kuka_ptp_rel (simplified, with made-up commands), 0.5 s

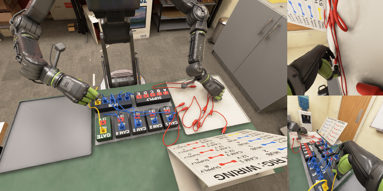R joints 51 37 -47 74 103 -51 -23, 586 -121 174, -6 56 -83, 76 57 32, 11, tips 17 29 106, 17 66 108, 6 44 74, -10 40 66, -21 39 60. L joints 54 43 -81 61 7 -67 44, 567 508 12, -15 76 -63, -98 -20 0, 13, tips 17 -27 106, 17 -67 108, 6 -44 74, -10 -40 66, -22 -39 60. Torso joints 431. Base. Camera 918 -28 625, -54 16 -82, 21 98 5

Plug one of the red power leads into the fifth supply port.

R: PTP_REL {A1 0.02, A2 -0.04, A3 -0.01, A4 -0.05, A5 -0.01, A6 -0.01, A7 -0.01}
R: GRIP(11.3)
L: PTP_REL {A1 -0.34, A2 -0.49, A3 -0.04, A4 -0.85, A5 -0.29, A6 0.46, A7 0.37}
L: GRIP(14.1)
